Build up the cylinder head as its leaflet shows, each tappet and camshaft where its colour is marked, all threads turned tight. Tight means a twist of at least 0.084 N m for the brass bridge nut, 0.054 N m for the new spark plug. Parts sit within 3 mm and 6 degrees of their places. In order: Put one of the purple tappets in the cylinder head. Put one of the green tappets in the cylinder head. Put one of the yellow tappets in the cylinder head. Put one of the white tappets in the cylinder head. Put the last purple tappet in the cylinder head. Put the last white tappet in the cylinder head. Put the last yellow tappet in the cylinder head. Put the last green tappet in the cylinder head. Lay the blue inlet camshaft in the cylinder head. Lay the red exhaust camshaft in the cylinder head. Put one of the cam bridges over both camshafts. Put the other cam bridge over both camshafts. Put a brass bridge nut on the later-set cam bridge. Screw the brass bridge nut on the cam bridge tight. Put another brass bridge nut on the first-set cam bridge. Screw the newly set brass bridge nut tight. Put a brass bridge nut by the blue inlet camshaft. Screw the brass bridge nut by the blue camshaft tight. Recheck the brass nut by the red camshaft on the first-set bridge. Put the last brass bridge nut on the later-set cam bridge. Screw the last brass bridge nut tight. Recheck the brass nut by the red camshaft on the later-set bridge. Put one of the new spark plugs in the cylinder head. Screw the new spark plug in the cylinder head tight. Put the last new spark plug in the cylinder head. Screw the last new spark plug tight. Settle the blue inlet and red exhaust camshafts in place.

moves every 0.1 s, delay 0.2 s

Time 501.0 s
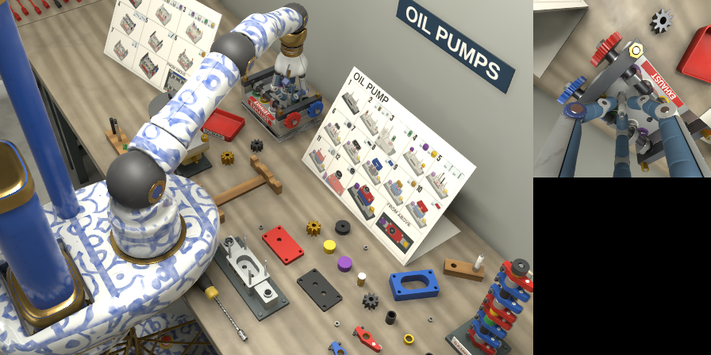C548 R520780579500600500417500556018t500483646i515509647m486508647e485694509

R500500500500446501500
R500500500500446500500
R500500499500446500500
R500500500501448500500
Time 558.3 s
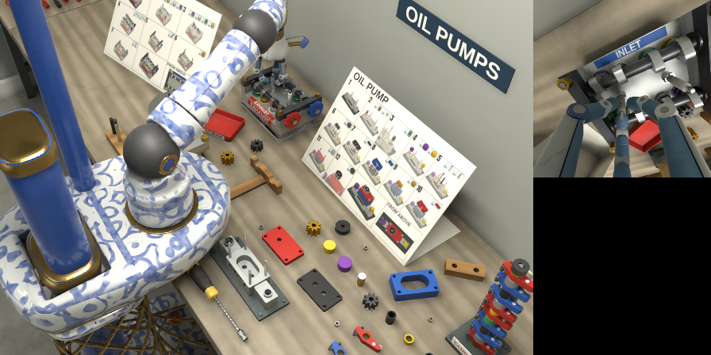C548 R508780597500600500465500406013t500486646i513508646m487507647e496688522

R500500500500504500500i496498501m501500500
R500500500500513500500t500504498i497498498m504498497
R500500500500524500500t500509496i491495494m510494494
R500500500500538500500t500513494i485492490m516491490
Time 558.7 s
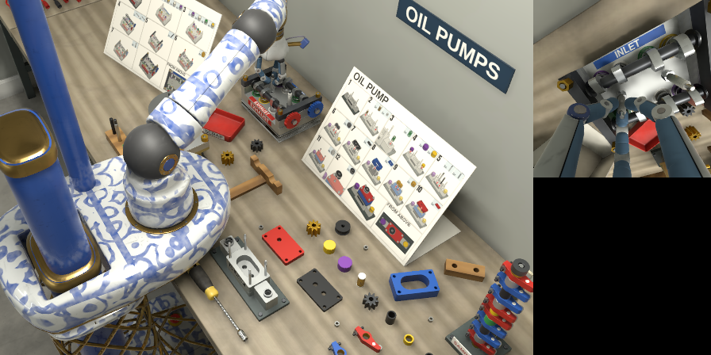C548 R507780597500600500462500408009t500486647i511506647m490506647e496688522

R500499500500549499500t500513494i484492490m516490490
R500499500500554499500m515491490
R500499499500555500500
R500499499500554500500
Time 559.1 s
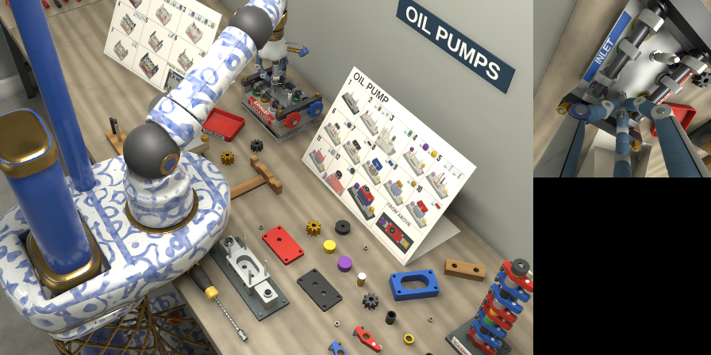C548 R507781597500600500419500441006t500488646i510505646m492506646e493686523

R500499499500555500500i485493491
R500499499500555500500
R500499499500555499500
R500499499500554499500
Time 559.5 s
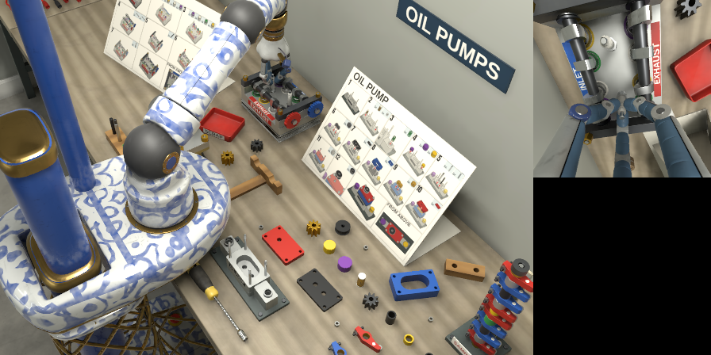C548 R508781597500600500402500521006t500488646i510505646m492506646e489684525

R499499499500554500500
R499499499500555500500
R499499499500555500500
R499499499500554500500
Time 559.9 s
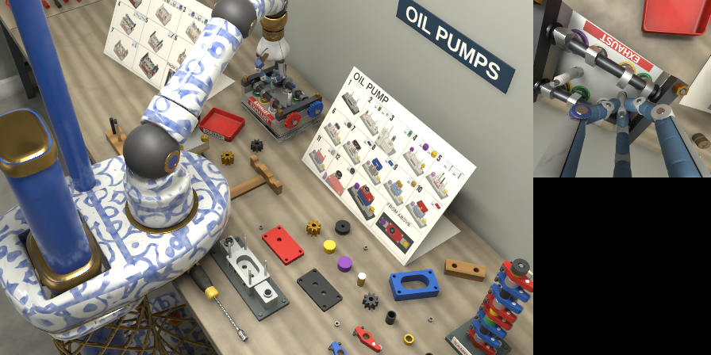C548 R508781597500600500450500587006t500489646i510506646m492506646e484683527

R499499499500555500500
R499499499500555500500
R499499500500554500500
R499499500500555500500m514489490
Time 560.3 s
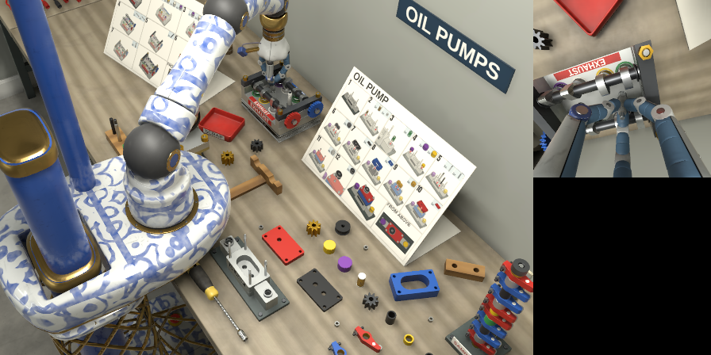C548 R508781597500600500532500595006t500489646i510506646m492506646e480682529

R499499500500555500500
R499499500500554500500
R499499500500555500500
R499499500500554500500
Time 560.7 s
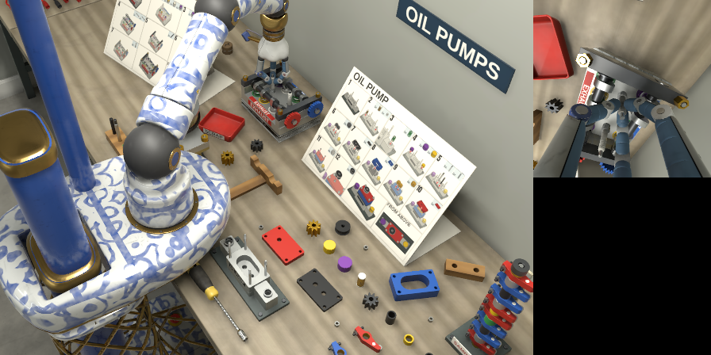C548 R508781597500600500592500539006t500489646i510506646m491506646e475682531

R500499500500552499500
R500499500500541499500
R500499500500528500500
R500499500500514500500
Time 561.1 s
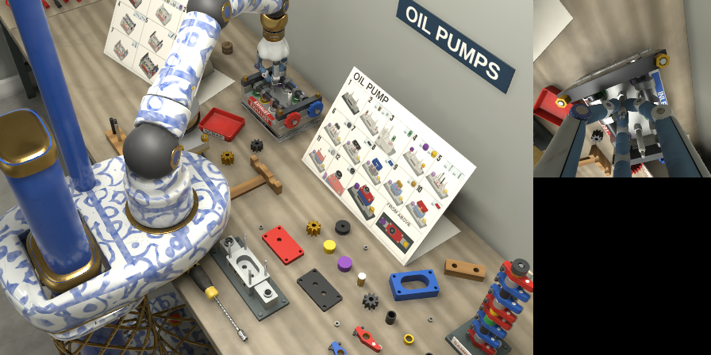C548 R508781597500600500591500459006t500489646i510506646m491506646e470682533

hold
hold
R500499500500499500500t500509496i489495494m511492493
R500499500500497500500t500503499i496498498m504497498
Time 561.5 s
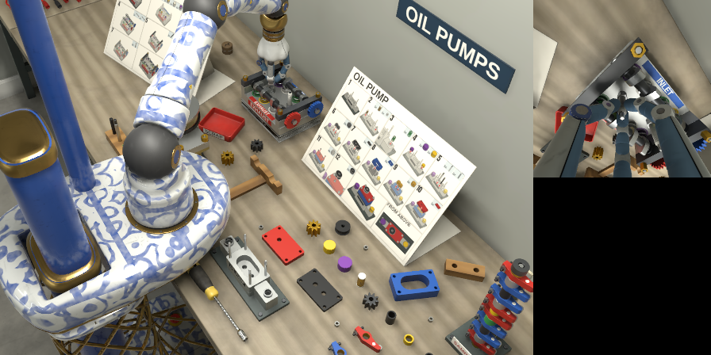C548 R508781597500600500578500437006t500489646i510506646m491506646e469683534

R500499500500490500500t500499500i501500500m499500500
R500499500500482500500t500499500i501500500m499501500
R500500500500475500500t500498500i502501500m499501500
R500500500500471500500t500498499m499501499
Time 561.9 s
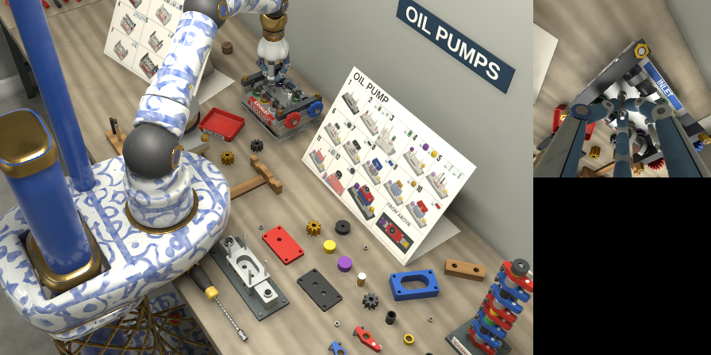C548 R508781597500600500582500443008t500488646i511507646m490506647e469683534

R500500500500470500500t500497499i503501499m498502499
R500500500500469500500i502501500
R500500499500471501500t500499500m499501500
R500500499500474501500t500499501m498501501
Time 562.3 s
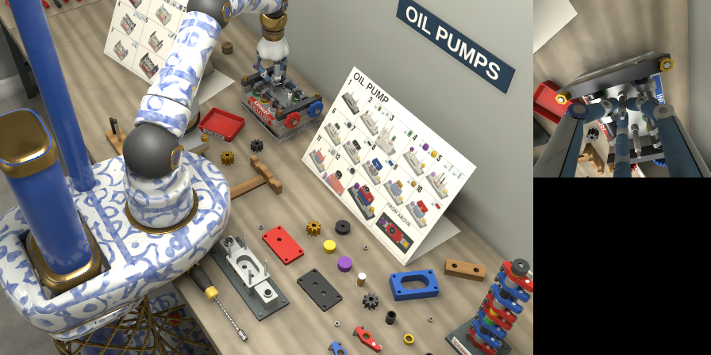C548 R508781597501600500598499481012t500485646i512508646m488507646e472682533

R500499500500482500500
R500499500500490500500i501500500
Rt500499500m499500500
R500500500500499500500
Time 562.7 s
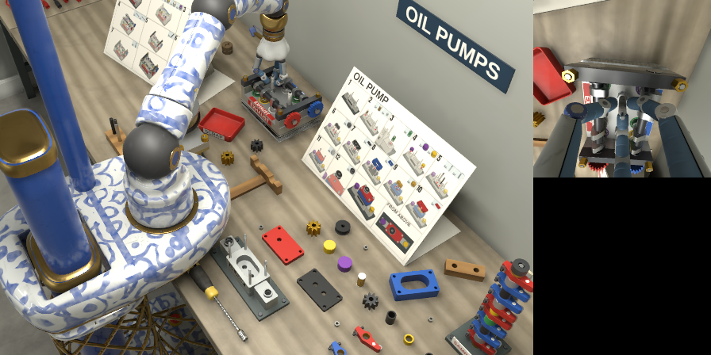C548 R508781597500600500598500519016t500484646i514508646m487509646e474682532

hold
hold
R500500500500501500500t500502500i498499500m502498500
Rt500504500i496498500m504497500
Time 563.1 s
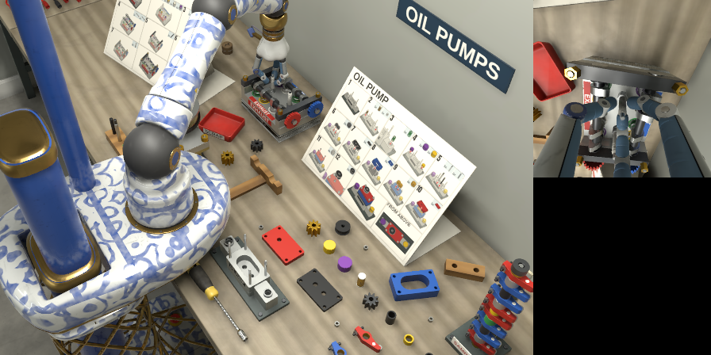C548 R508781597500600500597500523018t500483646i515508646m486509647e474682531

R501500500500501500500t500504500
R501500500500502500500t500504500i496498500m504497500
Rt500504500i496498500m505497500
R500500500500503500500t500499500i496498500m501500500
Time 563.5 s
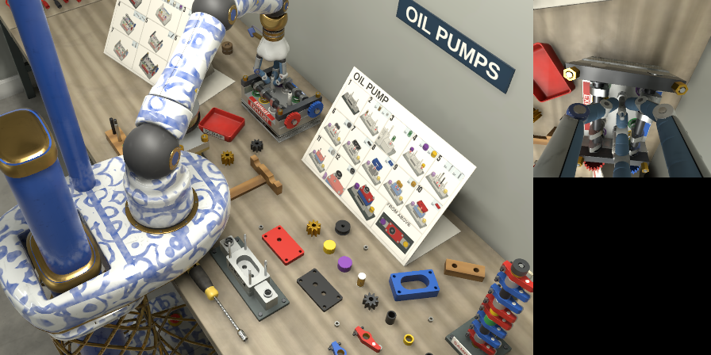C548 R508781597500600500598500522011t500486646i512507646m488507647e474682532

R500500500500513500500t500504498i495497497m506497496
R500501500500525500500t500512493i485491490m516491489
R500501499500538500500t500516492i482490487m520489487
R500500499500548500500t500516491i480490486m521487485
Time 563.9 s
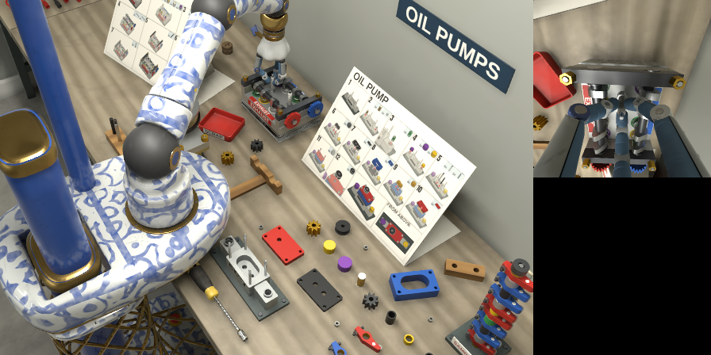C548 R508781597500600500600500507008t500487646i510505647m490506647e474682532

R499500500500552500500t500518490i477489484m521485484
R500500500500552499500t500519488i475488481m523484481
R500499500500547499500
R500499500500542500500i475489482m523483482
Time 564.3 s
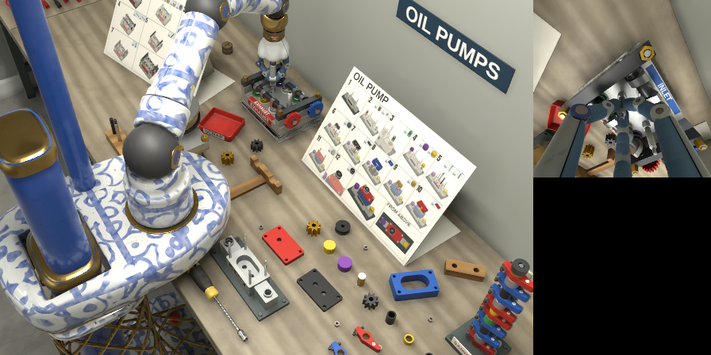C548 R508781597500600500579500439005t500489646i510504646m492506646e470683533

R500499500500537500500t500519489
R500499500500531500500t500516491i477491485m519484485
R500500500500526500500t500513494i481494489m514485489
R500500500500524500500t500513493
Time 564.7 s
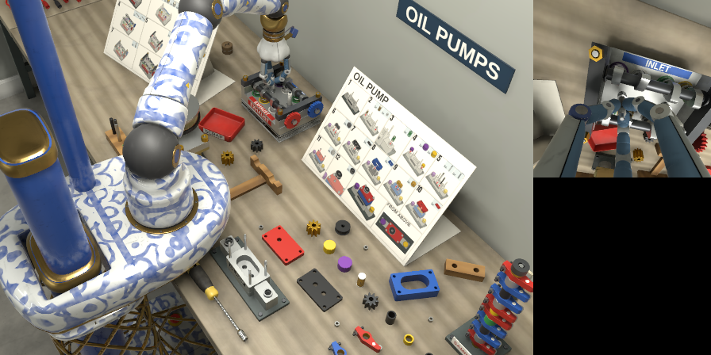C548 R508781597500600500529500404005t500489645i510503646m493507646e466684535

R500499501500521500500t500514492i479494487m515483487
R501500500500519500500t500516490i475494484m517482485
R501500500500516500500t500518489i473493482m519480483
R500499500500514499500t500519489i472493482m520478482
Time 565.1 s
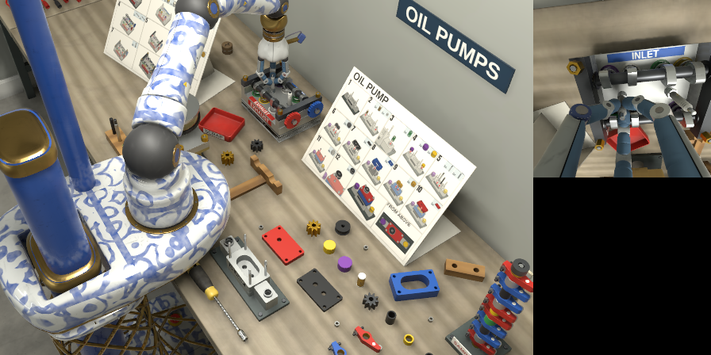C548 R508781597500600501494501400006t500489646i511502646m493508646e464685536

R500499500500513500500i472494481m519478481
R501499500500511500500m518477481
R501499500500509500500
R501499500500507500500t501518489i471495481m517476482
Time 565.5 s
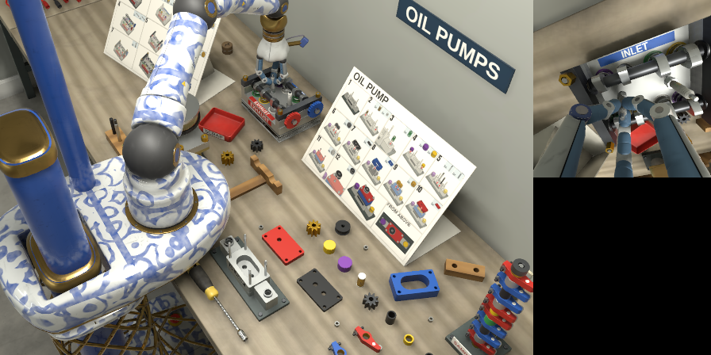C548 R508781597500600501473501404005t500489645i511502645m494508646e463685536

R501499500500504500500
Rt501518489i470496481m517475482
hold
Rt501518489i470497481m516474481
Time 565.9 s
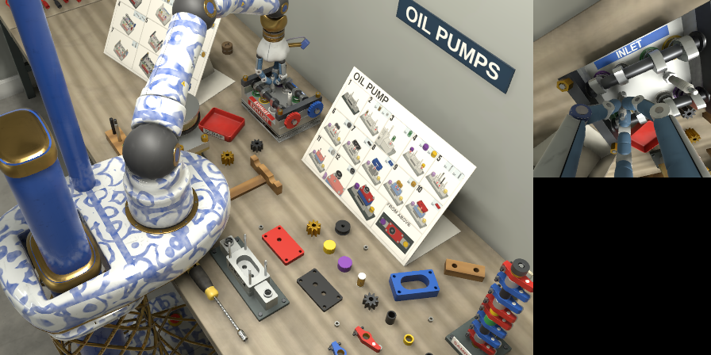C548 R508781597500600501465501406005t500489645i511502645m494508646e463685536

Rt501514492i477494486m516481486
Rt500505498i492499497m505493497
Rt500499500i500501500m499500500
Rt500499500i501501500m499500500
R500500500t500498499i501501499m498500499
Rt500498499i502501499m498500499
Rt500496500i503502500m497500500
Rt500497500m497500499
Rt500499500m498500500
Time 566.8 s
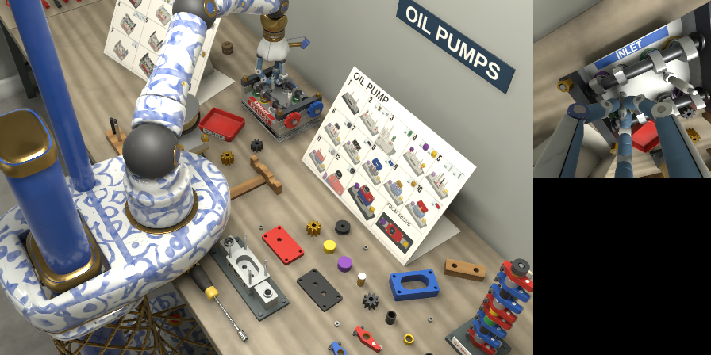C548 R508781597500600501465501406011t500487645i513503645m492511646e463685536

Rt500499500i501503500m496500500
Rt500499501i501504501
Rt500498501m496499501
hold
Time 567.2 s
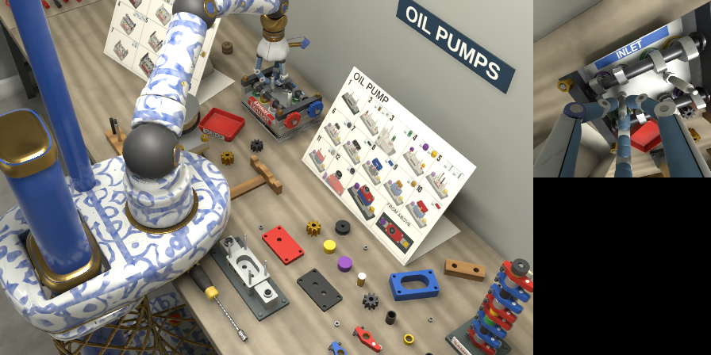C548 R508781597500600501465501406016t500484645i515505646m488510646e463685536

Ri500501500
Ri500501500
R500499500t500497500i502502500m497501500
R500492500t500491500i507505500m492504500
R500485500500499500500t500486500i512507500m488507500
R501481499500493500500t500485500i514508500m486508500
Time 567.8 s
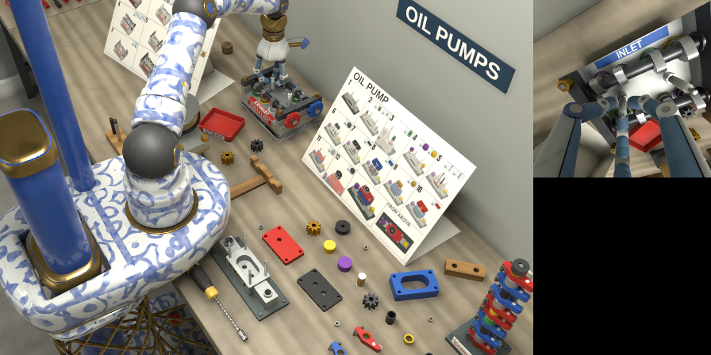C548 R508781597500600501465501406020t500482646i516509647m485510646e463685536

R501480500499484500500i510506500
R502486500499470501500m494503500
R504493500500458501500
R504497500500452501500
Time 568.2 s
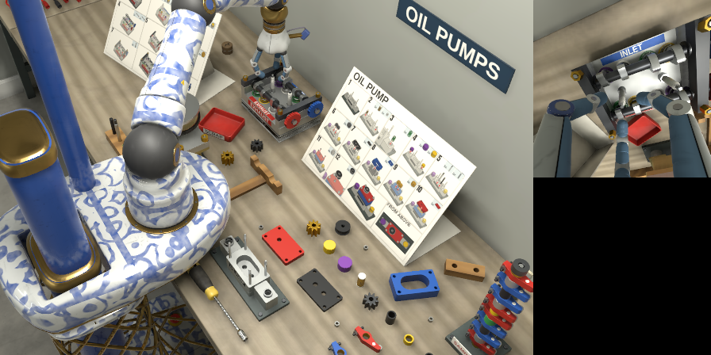C548 R508773597500600500477500403051t500466646i529516647m471517646e463682535

R503497501500451502500
R503498501500450502500
R504499500501449502500
R504499500501449502500
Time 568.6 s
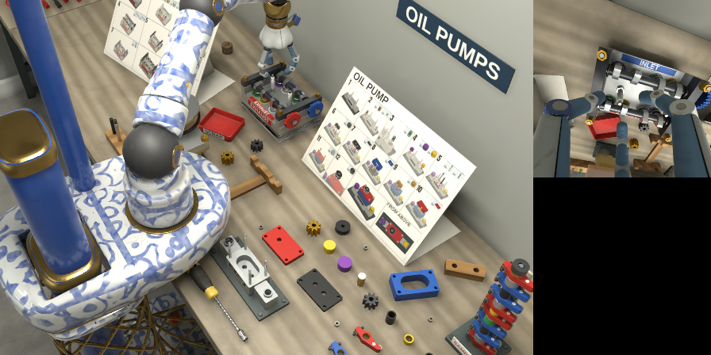C548 R510771597499600499545500411055t500464646i531518647m469518646e468681533

R503499500501449502500
R503500500501449502500
R503500500501450503500
R503500501501450503500
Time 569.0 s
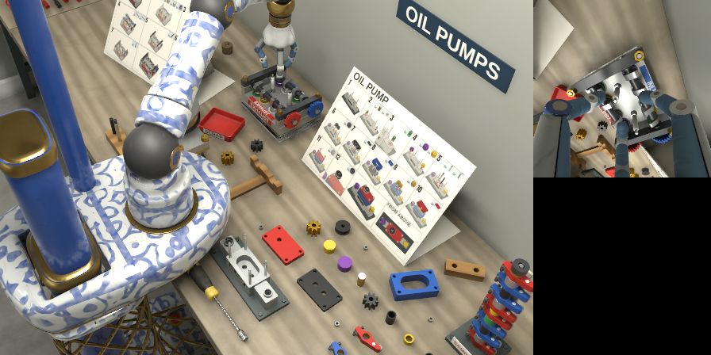C548 R511771597497600498595502469055t500464646i531518647m469518646e474682532

R503500500502450503500
R503499500502449503500
R503500500502449503500
R503501501502449503500
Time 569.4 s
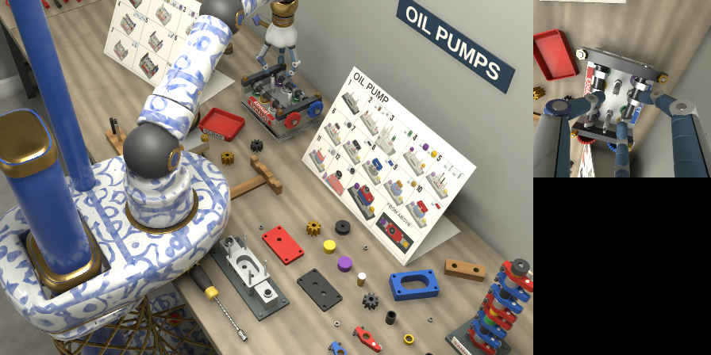C548 R512771598495600497590505544055t500464646i531518647m469518646e479684530

R502501500502450503500
R503500500503450503500
R503500500503449504500
R503500500503449504500
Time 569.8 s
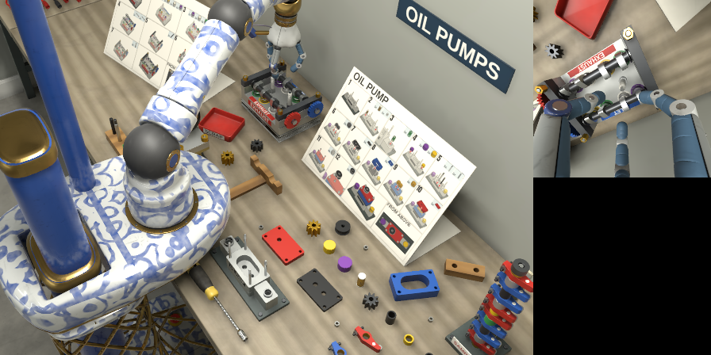C548 R514771598494600496532506595055t500464646i531518647m469518646e483686529

R503501501503449503500
R503501501503450503500
R502501500503450504500
R503501500504449504500
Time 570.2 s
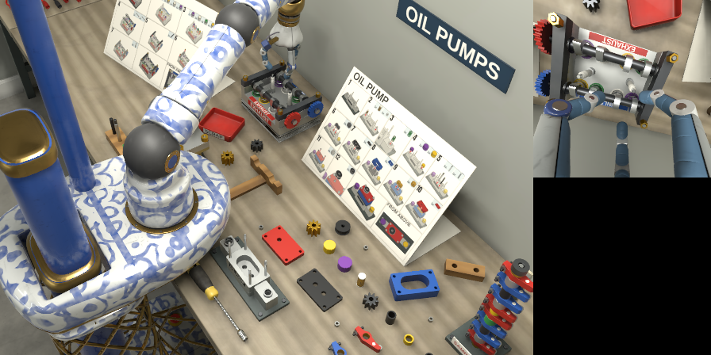C548 R515771598493600495456501590055t500464646i531518647m469518646e487690529

R503502500504449504500
R503502501504450505500
R503502501504451505500
R503503500504454504500
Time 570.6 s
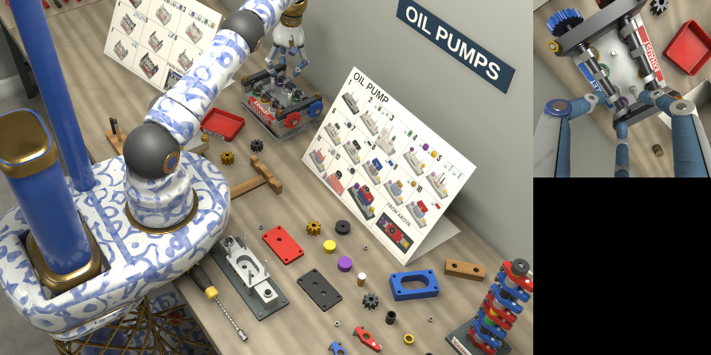C548 R516772598491599494406494532055t500464646i531518647m469518646e489694529

R502503500504460503500
R502503501503470503500
R501503500502479502500
R500503500501487501500
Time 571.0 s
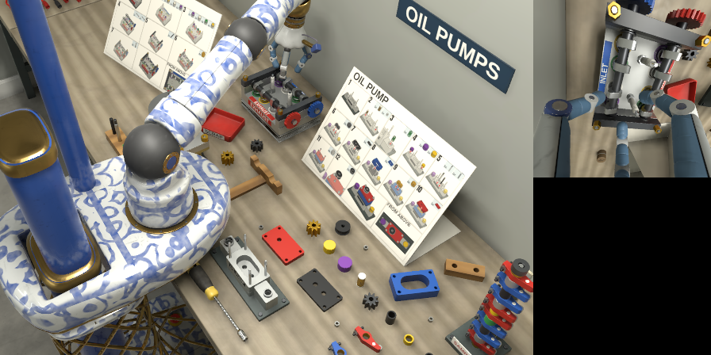C548 R517773598490599493407488464055t500464646i531518647m469518646e491699529

R500502500501494500500
R500501500501498500500
hold
hold
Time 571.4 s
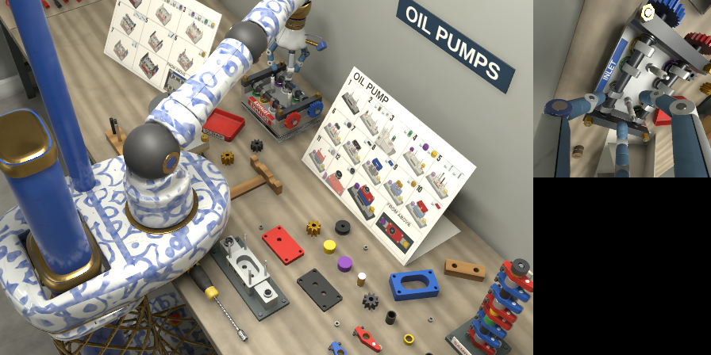C548 R518775598490599493418487444055t500464646i531518647m469518646e491701529

R500500500
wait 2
R500505500
R500511499500500499500
R500515500
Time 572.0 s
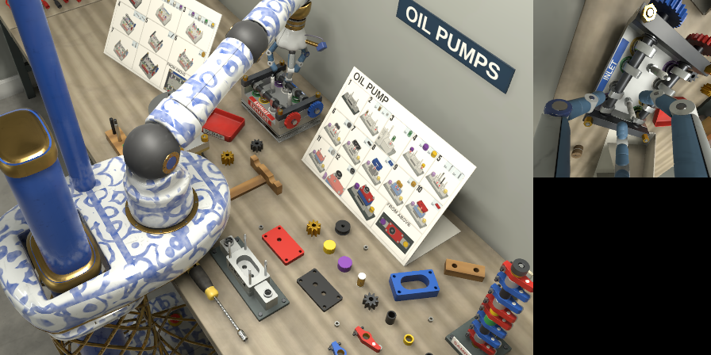C548 R518775598490599493418487444055t500464646i531518647m469518646e491700529

R500516500501500499500
R500516500
R500514499
R500511500
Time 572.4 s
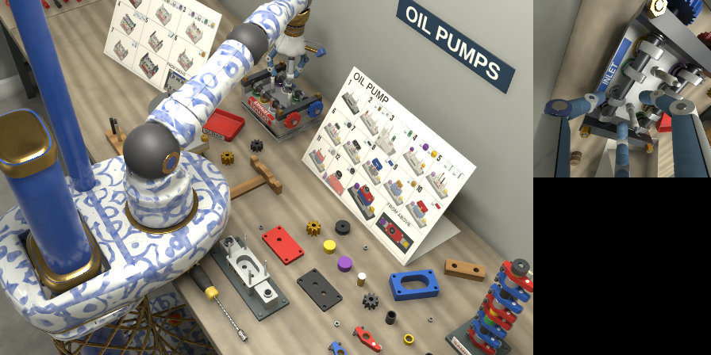C548 R518781598491599493418489444055t500464646i531518647m469518646e491702529

R501506500
hold
R500501500
hold
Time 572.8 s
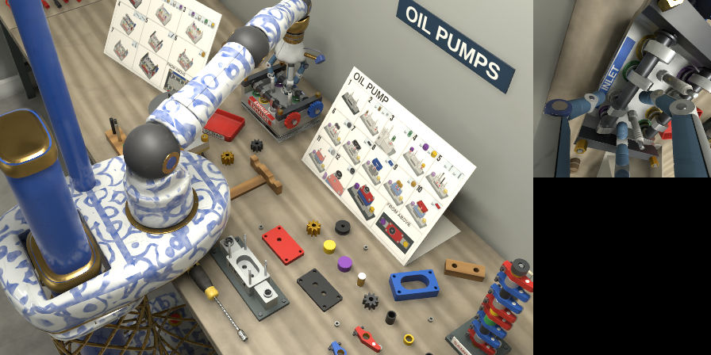C548 R518786598491599494418489444055t500464646i531518647m469518646e492704530

hold
Rt500502500i498499500m502499500
Rt500504500i496498500m504498500
Rt500504500
Rt500504500i496498500m504498500
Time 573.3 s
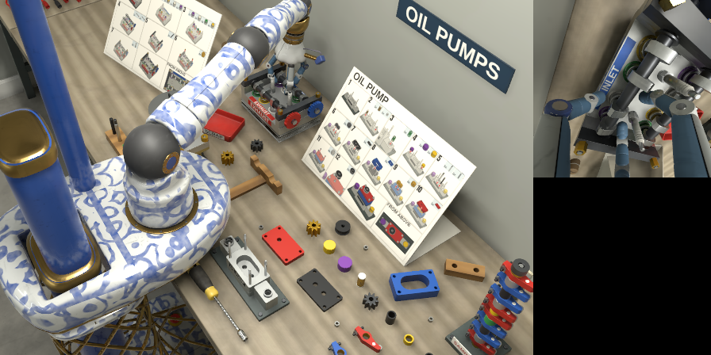C548 R518786598491599494418489444054t500465646i530517647m470518646e492704530

Rt500504500i496498500m504498500
Rt500504500i496498500m504498500
Rt500504500i496498500m504498500
Rt500504500i496497500m504498500
